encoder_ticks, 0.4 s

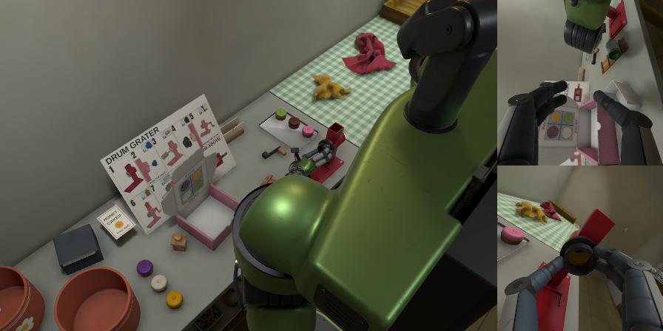R joints 1 -10 84 -71 -54 149, 419 -451 121, -1 -100 0, -75 1 66, 40, tips 0 -31 145, 12 26 146, -12 26 146. L joints -45 -30 117 12 -47 1, 344 -69 169, 69 -70 -18, -29 -4 -96, 38, tips 0 28 146, 12 -27 146, -12 -27 147. Torso joints 716. Base. Camera -70 456 1232, 44 -46 -77, -72 -69 1
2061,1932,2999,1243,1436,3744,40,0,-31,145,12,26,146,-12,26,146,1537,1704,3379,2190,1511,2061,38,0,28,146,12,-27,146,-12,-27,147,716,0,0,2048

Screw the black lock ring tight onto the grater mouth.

2063,1930,2992,1203,1455,3803,46,0,-34,145,12,29,146,-12,29,146,1537,1704,3379,2189,1512,2061,38,0,28,145,12,-27,146,-12,-27,146,716,0,0,2048
